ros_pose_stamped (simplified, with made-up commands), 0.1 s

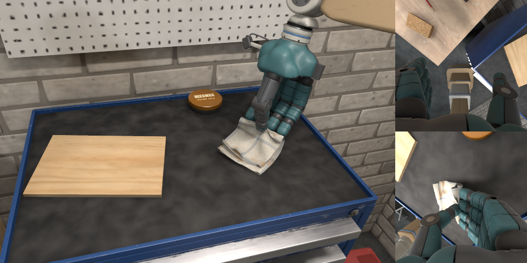R 389 -619 1024, 6 29 -96, -19 -94 -30, 0, tips 0 -13 181, 43 6 184, 14 6 184, -14 6 184, -43 6 184. L 654 -25 1133, 0 0 -100, 0 -100 0, 156, tips 0 97 180, 43 -93 183, 14 -93 183, -14 -93 183, -43 -93 183. Camera 230 3 1456, 38 -70 -61, -87 -50 4
right_pose: {position: {x: 0.3893, y: -0.6190, z: 1.0241}, orientation: {x: -0.984, y: 0.098, z: -0.018, w: 0.149}}
right_gripper: {position: 0.0000}
right_thumb: {thumb_x: 0.0000, thumb_y: -0.0131, thumb_z: 0.1809}
right_index: {index_x: 0.0427, index_y: 0.0059, index_z: 0.1839}
right_middle: {middle_x: 0.0142, middle_y: 0.0059, middle_z: 0.1839}
right_ring: {ring_x: -0.0142, ring_y: 0.0059, ring_z: 0.1839}
right_little: {little_x: -0.0427, little_y: 0.0059, little_z: 0.1839}
left_pose: {position: {x: 0.6539, y: -0.0247, z: 1.1333}, orientation: {x: -1.000, y: -0.002, z: 0.001, w: 0.001}}
left_gripper: {position: 0.1564}
left_thumb: {thumb_x: 0.0000, thumb_y: 0.0966, thumb_z: 0.1802}
left_index: {index_x: 0.0427, index_y: -0.0934, index_z: 0.1834}
left_middle: {middle_x: 0.0142, middle_y: -0.0934, middle_z: 0.1834}
left_ring: {ring_x: -0.0142, ring_y: -0.0934, ring_z: 0.1834}
left_little: {little_x: -0.0427, little_y: -0.0934, little_z: 0.1834}

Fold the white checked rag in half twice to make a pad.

right_pose: {position: {x: 0.3900, y: -0.6155, z: 1.0417}, orientation: {x: -0.976, y: 0.101, z: -0.021, w: 0.190}}
right_thumb: {thumb_x: 0.0000, thumb_y: -0.0006, thumb_z: 0.1761}
right_index: {index_x: 0.0427, index_y: 0.0002, index_z: 0.1814}
right_middle: {middle_x: 0.0142, middle_y: 0.0003, middle_z: 0.1814}
right_ring: {ring_x: -0.0142, ring_y: 0.0003, ring_z: 0.1814}
right_little: {little_x: -0.0427, little_y: 0.0002, little_z: 0.1814}
left_pose: {position: {x: 0.6538, y: -0.0247, z: 1.1334}, orientation: {x: -1.000, y: -0.002, z: 0.001, w: 0.001}}
